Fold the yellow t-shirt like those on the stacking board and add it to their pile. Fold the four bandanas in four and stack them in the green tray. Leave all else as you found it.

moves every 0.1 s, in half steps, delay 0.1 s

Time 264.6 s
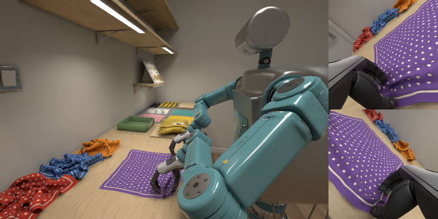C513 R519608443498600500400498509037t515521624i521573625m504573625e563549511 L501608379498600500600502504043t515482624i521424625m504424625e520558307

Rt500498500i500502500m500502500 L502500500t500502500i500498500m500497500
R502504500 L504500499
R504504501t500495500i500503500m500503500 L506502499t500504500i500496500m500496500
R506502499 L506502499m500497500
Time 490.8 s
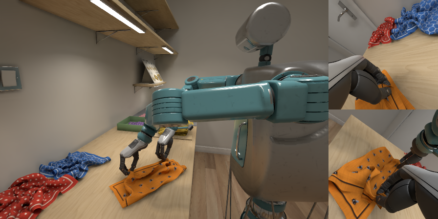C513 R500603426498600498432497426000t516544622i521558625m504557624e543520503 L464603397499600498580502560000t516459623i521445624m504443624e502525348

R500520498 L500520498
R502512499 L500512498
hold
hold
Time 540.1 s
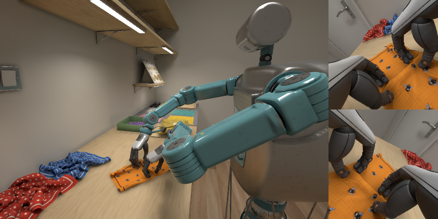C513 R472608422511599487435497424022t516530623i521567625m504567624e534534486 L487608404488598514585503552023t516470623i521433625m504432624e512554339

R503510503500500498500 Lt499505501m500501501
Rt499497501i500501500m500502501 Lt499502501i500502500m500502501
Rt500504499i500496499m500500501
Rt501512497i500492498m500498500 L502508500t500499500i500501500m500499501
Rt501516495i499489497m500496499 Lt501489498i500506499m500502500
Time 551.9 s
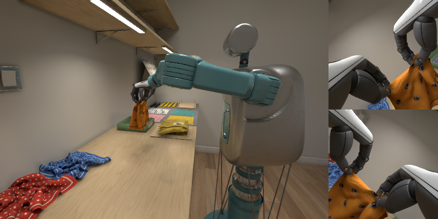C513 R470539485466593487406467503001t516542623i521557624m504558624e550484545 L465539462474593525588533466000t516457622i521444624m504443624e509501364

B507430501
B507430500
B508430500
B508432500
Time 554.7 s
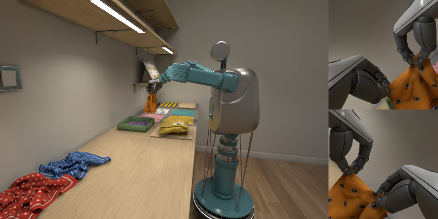C513 R479539575466593487406466503001t516542623i521557624m504558624e559485639 L474539552474593525588534466000t516457622i521444624m504443624e518502458

R498548501e475628529 L496548501e480616506
R496558501500500498500e476636523 L496558501500500498500e482622508
R498552501e478620515 L500552500e486608509
R500544500e483600510 L502544500500500500500e487592509
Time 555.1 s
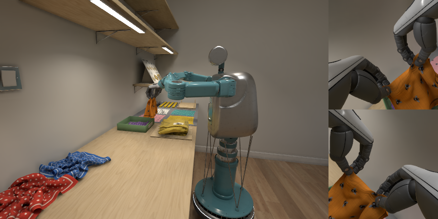C513 R478550575467594487405468503001t516542623i521557624m504558624e554509645 L473550552475593525588533467000t516457622i521444624m504443624e514524459

R500538500e484586506 L500538500e487580509
R500540500e485588505 L500540500e487580511
R500540500e483590504 L500540500e487582513
R500540500e482600500 L500540500e488590518
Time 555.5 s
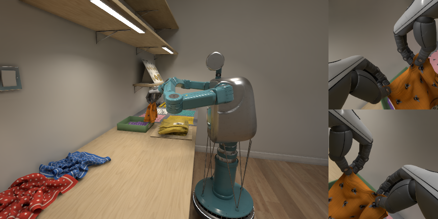C513 R478558575467594487405467503001t516542623i521557624m504558624e550529646 L473558552475593525588533466000t516457622i521444624m504443624e512542461

R502534499500500502500e481602495 L502536500e489590522
R504522499e480594489 L502522500500500502500e490580526
Re487564487 L502506499e497554522
L502498499e501524513
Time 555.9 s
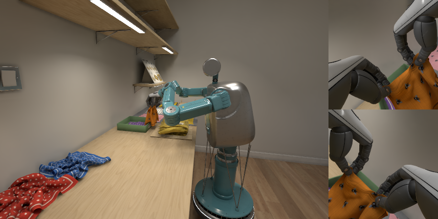C513 R478564575467593487406467503001t516542623i521557624m504558624e546549645 L474564552474593525588534466000t516457622i521444624m504443624e509560465

hold
R500502500
hold
hold
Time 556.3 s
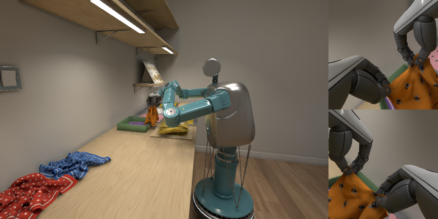C513 R478564575466593487406467503001t516542623i521557624m504558624e546552644 L474564552474593525588534466000t516457622i521444624m504443624e509563467

hold
L500500500
hold
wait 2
R496502499 L496502499
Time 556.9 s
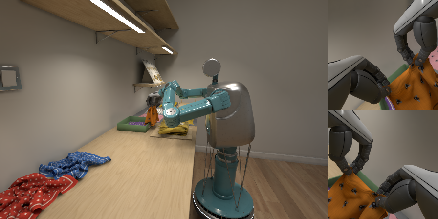C513 R478564575466593487406467503001t516542623i521557624m504558624e546552644 L474564552474593525588534466000t516457622i521444624m504443624e509563467

R491502496 L491502496
R483504492 L481504491
R478506491 L476506490
R470508489501500502500 L470508489500500502500
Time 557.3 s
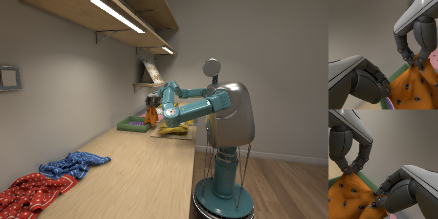C513 R476564574467593487406467503001t516542623i521557624m504558624e545553643 L471564551474593525588534466000t516457622i521444624m504443624e509563466

R465510490 L466510488
R463512489500500502500 L463512489
R463514491500500502500 L463514493501500502500
R464516496 L462516495
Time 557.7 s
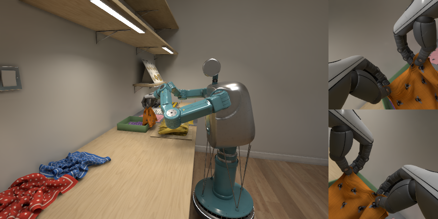C513 R469567572466593488406466503001t516542623i521557624m504558624e542554639 L464566549473593525588534466000t516457622i521444624m504443624e510564464

R464516498500500502500 L464516498
R465518502 L465518502
R466520504 L466520504
R466520506501500502500 L466522506
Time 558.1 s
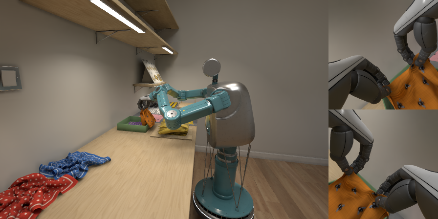C513 R461570572465593488406465503001t516542623i521557624m504558624e540555636 L456570549472593525587535467000t516457622i521444624m504443624e511565464

R468522507 L468522507500500502500
R468522507500500502500 L468522507
R470524507 L470522507501500502500
R469524509500500502500 L470524507
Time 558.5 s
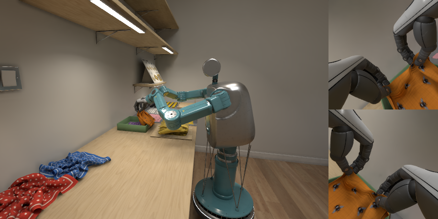C513 R454575573464592488407464503001t516542623i521557624m504558624e540557634 L450575550472593525587536466000t516457622i521444624m504443624e511566466

R469524509 L469524509
R470524507e496502491 L467524509e497498512
R470524507 L470524507500500502500
R468524507501500502500 L470524505
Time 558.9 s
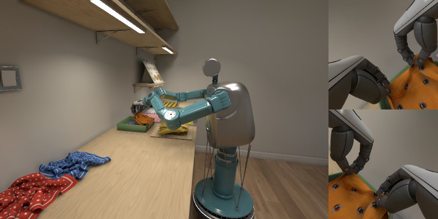C513 R449579575463592488407464503001t516542623i521557624m504558624e539559632 L444579551471592526587536467000t516457622i521444624m504443624e510567469

R468524507 L470524507
R470524505 L468524507
R470524507500500502500 L470524505501500502500
R470526507 L470524505
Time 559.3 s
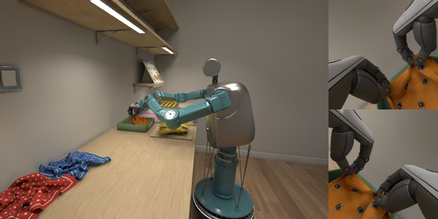C513 R441585576463592488407463503001t516542623i521557624m504558624e538560629 L436585553471592526587537467000t516457622i521444624m504443624e510568472

R470526505 L470526505
R470526507 L470526507
R470526505500500502500 L470526505500500502500
R471526508 L470526505
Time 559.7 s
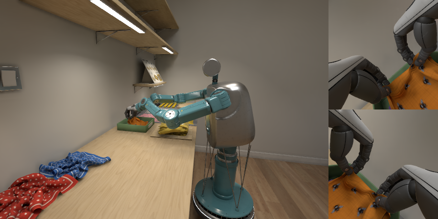C513 R435590577462592488407462503001t516542623i521557624m504558624e536561624 L430590554470592526586538467000t516457622i521444624m504443624e510568476

R472526506501500502500 L470528505
R472528506 L471528508501500502500
R472528506 L472526506
R474524504500500502500 L476524505
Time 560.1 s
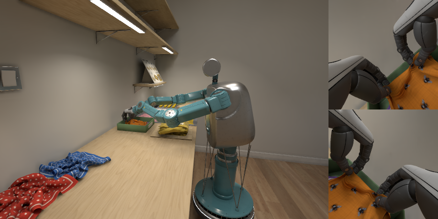C513 R429596579461591489408461502001t516542623i521557624m504558624e535562619 L424596555469591526586539467000t516457622i521444624m504443624e510568481

R478520505 L481520504500500502500
R485516503 L485516503
R491510502501500502500 L489510502
hold
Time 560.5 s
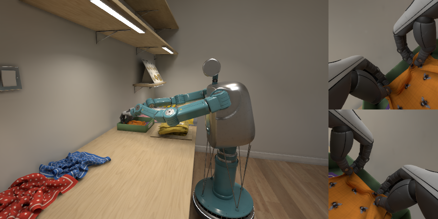C513 R425600579460591488408460502001t516542623i521557624m504558624e533562613 L420600556468591526585540466000t516457622i521444624m504443624e510568486

L498502500
Rt500504499i499497499m500499500
Rt500502499i499498499
Rt500501500i500499500m500500501
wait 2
R498502500i500498500
Rm500499499
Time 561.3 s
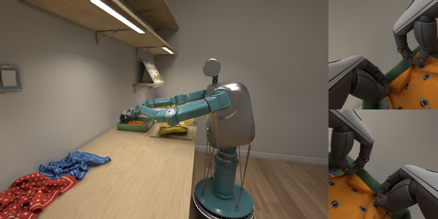C513 R424600579460591489409460502002t516541623i521557625m504558625e533562613 L420600556468591526585540467000t516457622i521444624m504443624e510567487

R502502500t500503499i500497499 L502500499
R504502499m500499500 L504500499i500505499
R506500499t500502499 L506500499t500496499i500504499
R506496499t499498500i500501500m500501500 L507498497t500497499i500503499m500499500
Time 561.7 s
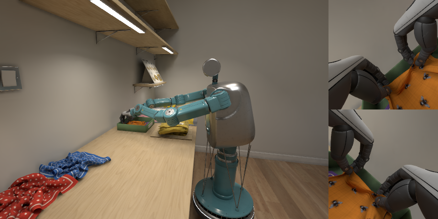C513 R425600579460591489409460502002t516541623i521556625m504558625e533563613 L420600556468591526585540466000t516457622i521444624m504443624e510568486

R506496499t499494501i500503501m500502500 L507498497t500499500i500502500
R506496499t499494501 L507496497t500504501i500499500m500498501
R506496499t500492501i500505500m500503500 L506494499t500510502i500495501m500496502
R506494499t500497500i500502500m500501500 L504494499t500509502i500496501m500498502
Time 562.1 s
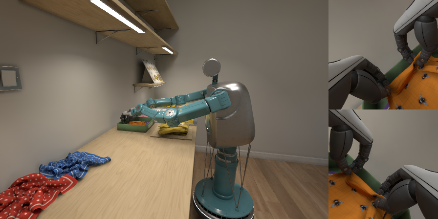C513 R426600579460591489409460502008t515536624i521559625m504560625e534563615 L421600556468591526585540467000t515458623i521444625m504442624e510569485

R506494499t500495500i500504500m500504500 L505494497t500510501i500493501m500495501
R506494499t500498500i500502500m500502500 L507494497t500503500i500498500m500499500
R506492499t500495500i500504500m500505500e501492513 L507492497t500505500i500495500m500495500
R506492499m500503500 L506492499
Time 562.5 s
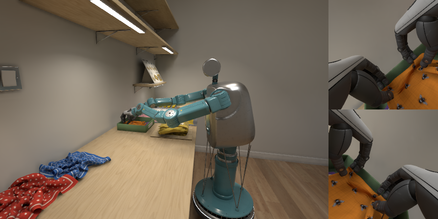C513 R427599579460591489409460502016t515532624i521562625m504562625e535564617 L422598555468591526585540467015t515468624i521438626m504438626e510569483

R504492499
R502498500 L502498500
Lt500501500
hold
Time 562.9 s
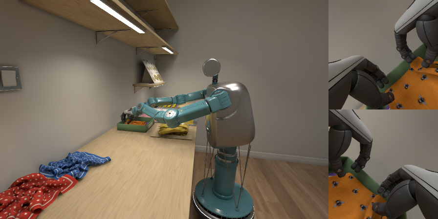C513 R428597579460591489409460502023t515528624i522565625m504566625e535562618 L423597555468591526585540467022t515471624i521434626m504434626e510569482

hold
R502492500499500498500 L500492498
R502484500 L502484499
R504470499499500498500 L505470497500498498500
R507460497499500496500t500497500i500504500m500503500 L507460497499498496500t500503500i500497500m500498500e492476492
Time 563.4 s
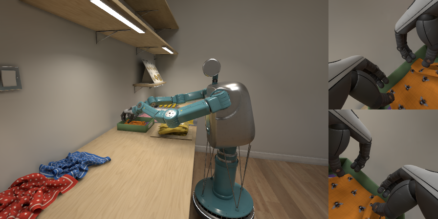C513 R429595579461591488408461502023t515528624i522565625m504566625e534562619 L424595555468591526586539467023t515472624i521434626m504434626e510569482

R513446499499500494500t500496500i500505500m500504500 L511446496497500493500t500504500i500496500m500496500
R517440498498500489500 L516442494498500491500t500504500
R525440500497500487500 L523440491499500487500
R530444497497500485500 L529442490497500487500
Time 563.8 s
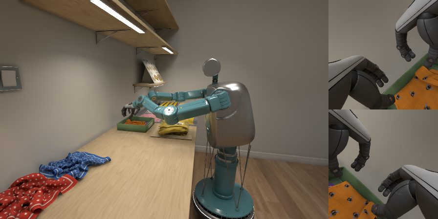C513 R432584579466593487406466503031t515524624i522570625m504569625e534556621 L427584554473593525588535467030t515476624i521431626m504431626e508563480

R536448496497500485500 L535446490497500487500
R540448497497500487500 L538448488497500485500
R541452500497500487500 L538452486497500485500
R541452500497500485500t500497500i500503500m500503500 L539452485495500485500t500502501i500498500m500498500
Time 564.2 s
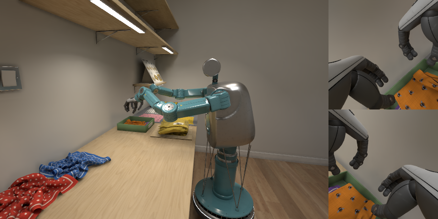C513 R439574578474595486403474504031t515524624i522570625m504570625e534551625 L433574552481595524590526467031t515476624i521430626m504430626e507558477

R542456504496500483500t500495500i500505500m500506500e501464515 L538456480496500483500t500505501i500495500m500495500
R544456506496500481500m500505500 L537458476496500481500t500505500i500495500
R541464510496500481500 L532464477496500481500
R535470510496500483500 L528470478496500483500e496470489
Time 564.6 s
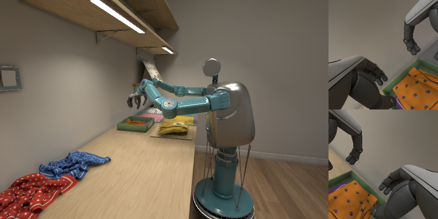C513 R449564579487598483401488504040t515520624i522575625m504575625e535544628 L443564547494598521593513466040t515480625i521426626m504426626e506553474

R525480508497500485500 L521480482497500487500
R517486506498500489500 L513486487498500491500
hold
hold
